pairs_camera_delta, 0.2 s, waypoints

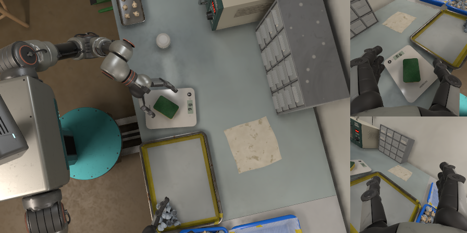R 9 354 1077, 78 -61 13, 59 64 -50, 126, tips 0 -75 145, 23 74 147, 0 74 147, -23 74 147. L -52 -60 1205, 71 49 51, -61 79 7, 112, tips 0 66 145, 23 -64 147, 0 -64 147, -23 -65 147. Camera 2104, 0 -9 -100

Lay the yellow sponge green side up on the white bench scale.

R: position x=+0 y=+0 z=+0 | L: position x=-2 y=-4 z=-34 rotation rx=-0.2 ry=+0.2 rz=+0.1 grip=+14 thumb thumb_x=+0 thumb_y=+6 thumb_z=+1 index index_x=+0 index_y=-9 index_z=+0 middle middle_x=+0 middle_y=-9 middle_z=+0 ring ring_x=+0 ring_y=-9 ring_z=+0
